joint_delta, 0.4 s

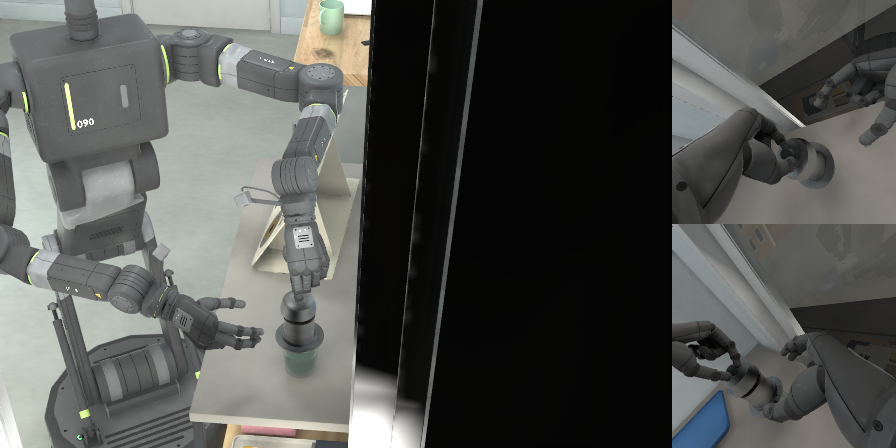R joints 50 13 -58 69 58 -18 65, 613 98 168, 6 94 -34, 100 -7 0, 77, tips 15 0 124, 24 92 126, 6 93 125, -10 40 66, -21 39 59. L joints 89 39 -93 79 71 -54 32, 620 199 202, -1 0 -100, -97 25 1, 4, tips 15 -33 124, 16 -60 125, 7 -45 63, -10 -43 55, -22 -41 51. Torso joints 382. Base. Camera 1769 -350 1311, -70 38 -60, 46 89 3

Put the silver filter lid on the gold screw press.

Rt500500500m500500500r500500499l500500500 L496502498503492505504496t501487496i502512496m500500500r500500500l500500500 B500500500
